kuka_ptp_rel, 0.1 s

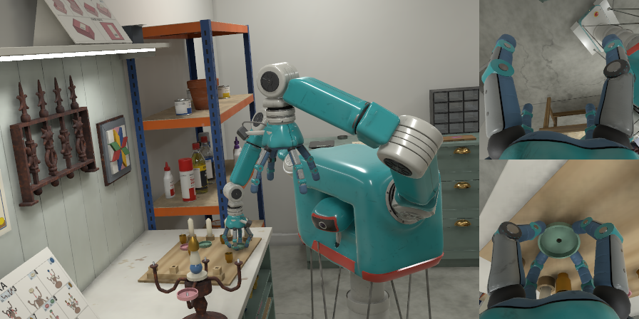R joints 45 119 -104 114 100 -29 30, 160 -613 24, 1 0 -100, 83 -56 1, 50, tips 0 -32 122, 31 0 122, 0 32 122, -32 0 123. L joints 119 72 -72 92 -55 115 -34, 384 274 490, 0 0 -100, 0 -100 0, 126, tips 0 73 123, 73 0 123, 0 -73 123, -73 0 123. Torso joints 450. Base. Camera 891 1271 774, -37 -91 -20, -91 39 -9

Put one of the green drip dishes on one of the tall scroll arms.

R: PTP_REL {A1 0.65, A2 1.03, A3 2.44, A4 1.90, A5 -1.03, A6 -2.77, A7 2.28}
R: GRIP(35.5)
L: PTP_REL {A1 0.01, A2 -0.16, A3 -0.03, A4 -0.13, A5 -0.04, A6 0.00, A7 0.01}
